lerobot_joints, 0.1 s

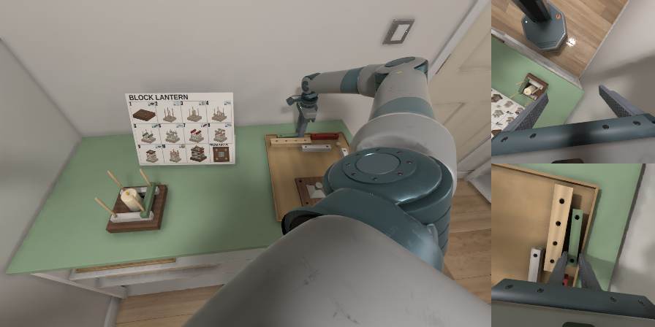R joints 59 80 -88 65 98 -62 113, 437 -776 810, -1 0 -100, 76 -65 -1, 28. L joints 101 47 -70 102 -76 115 -121, 562 289 1241, 0 0 -100, 0 100 0, 128. Torso joints 765. Base. Head -46 50. Camera 108 -57 1485, 44 -46 -77, -72 -70 0
{"right_j1.pos": 59.0, "right_j2.pos": 80.4, "right_j3.pos": -88.5, "right_j4.pos": 65.2, "right_j5.pos": 98.3, "right_j6.pos": -61.7, "right_j7.pos": 113.1, "right_grip.pos": 22, "left_j1.pos": 101.1, "left_j2.pos": 47.2, "left_j3.pos": -70.5, "left_j4.pos": 101.8, "left_j5.pos": -75.8, "left_j6.pos": 115.1, "left_j7.pos": -120.9, "left_grip.pos": 100, "t1.pos": 764.7, "forward.pos": 0.0, "left.pos": 0.0, "turn_left.pos": 0.0, "pan.pos": -45.9, "tilt.pos": 50.4}

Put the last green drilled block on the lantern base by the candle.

{"right_j1.pos": 59.0, "right_j2.pos": 80.3, "right_j3.pos": -88.4, "right_j4.pos": 65.0, "right_j5.pos": 98.4, "right_j6.pos": -61.9, "right_j7.pos": 112.9, "right_grip.pos": 0, "left_j1.pos": 101.1, "left_j2.pos": 47.2, "left_j3.pos": -70.5, "left_j4.pos": 101.8, "left_j5.pos": -75.8, "left_j6.pos": 115.1, "left_j7.pos": -120.9, "left_grip.pos": 100, "t1.pos": 764.7, "forward.pos": 0.0, "left.pos": 0.0, "turn_left.pos": 0.0, "pan.pos": -45.9, "tilt.pos": 50.4}
